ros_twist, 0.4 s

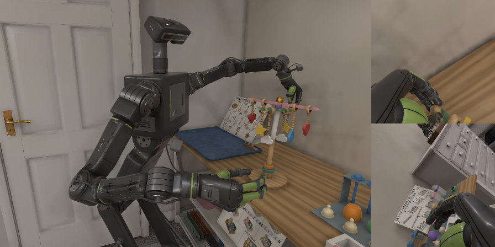R 461 -371 1100, 57 82 0, 82 -57 -8, 30, tips 15 24 125, 24 69 126, 6 69 125, -10 40 66, -22 39 59. L 553 389 1143, -4 -20 -98, -70 -69 17, 7, tips 15 -37 124, 24 -58 125, 5 -60 125, -10 -43 56, -22 -42 51. Base. Camera 510 -932 1383, -36 89 -27, 93 37 0

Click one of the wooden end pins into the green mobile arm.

right_twist: {linear: {x: 0.000, y: 0.000, z: 0.000}, angular: {x: 0.00, y: 0.00, z: 0.00}}
right_gripper: {position: 0.030}
right_thumb: {thumb_x: 0.000, thumb_y: 0.000, thumb_z: 0.000}
right_index: {index_x: 0.000, index_y: 0.000, index_z: 0.000}
right_middle: {middle_x: 0.000, middle_y: 0.000, middle_z: 0.000}
right_ring: {ring_x: 0.000, ring_y: 0.000, ring_z: 0.000}
right_little: {little_x: 0.000, little_y: 0.000, little_z: 0.000}
left_twist: {linear: {x: 0.003, y: -0.001, z: -0.007}, angular: {x: -0.02, y: 0.04, z: 0.01}}
left_gripper: {position: 0.000}
left_thumb: {thumb_x: 0.000, thumb_y: 0.000, thumb_z: 0.000}
left_index: {index_x: 0.000, index_y: 0.000, index_z: 0.000}
left_middle: {middle_x: 0.000, middle_y: 0.000, middle_z: 0.000}
left_ring: {ring_x: 0.000, ring_y: 0.000, ring_z: 0.000}
left_little: {little_x: 0.000, little_y: 0.000, little_z: 0.000}
cmd_vel: {linear: {x: 0.000, y: 0.000}, angular: {z: 0.000}}
